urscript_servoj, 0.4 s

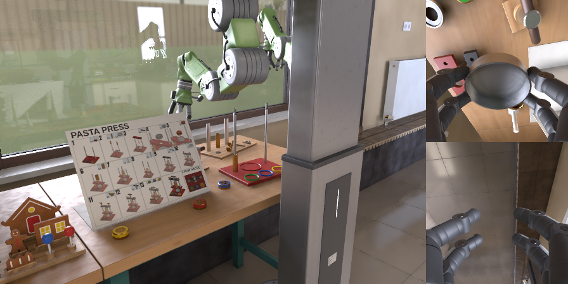R joints 28 27 63 34 95 159 79, 533 -512 378, -2 -27 -96, 100 -8 0, 39, tips 18 -28 147, 18 27 147, -18 27 146, -18 -27 146. L joints -15 -27 82 53 37 -137 49, 468 153 186, 6 23 -97, -97 23 0, 67, tips 19 43 146, 18 -40 146, -18 -40 147, -18 42 147. Torso joints 826. Base. Camera -673 883 509, 75 -60 -28, -63 -78 -2
servoj([0.4963, 0.4742, 1.1071, 0.5849, 1.6554, 2.7680, 1.3777]) # right
rq_move(176) # right
set_thumb([0.018, -0.028, 0.147]) # right
set_index([0.018, 0.027, 0.147]) # right
set_middle([-0.018, 0.027, 0.146]) # right
set_ring([-0.018, -0.027, 0.146]) # right
servoj([-0.2680, -0.4671, 1.4228, 0.9175, 0.6448, -2.3826, 0.8554]) # left
rq_move(120) # left
set_thumb([0.019, 0.043, 0.146]) # left
set_index([0.018, -0.040, 0.146]) # left
set_middle([-0.018, -0.040, 0.147]) # left
set_ring([-0.018, 0.042, 0.147]) # left
set_torso([0.826])
set_base([0.000, 0.000, 0.0000])

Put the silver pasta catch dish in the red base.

servoj([0.4961, 0.4749, 1.1056, 0.5859, 1.6563, 2.7675, 1.3784]) # right
set_thumb([0.018, -0.027, 0.147]) # right
set_middle([-0.018, 0.027, 0.147]) # right
set_ring([-0.018, -0.027, 0.147]) # right
servoj([-0.5896, -0.5409, 1.3196, 1.0518, 0.5650, -2.2295, 0.5534]) # left
rq_move(150) # left
set_thumb([0.018, 0.030, 0.145]) # left
set_index([0.018, -0.015, 0.142]) # left
set_middle([-0.018, -0.015, 0.142]) # left
set_ring([-0.018, 0.014, 0.141]) # left
set_base([0.000, 0.000, -0.0002])
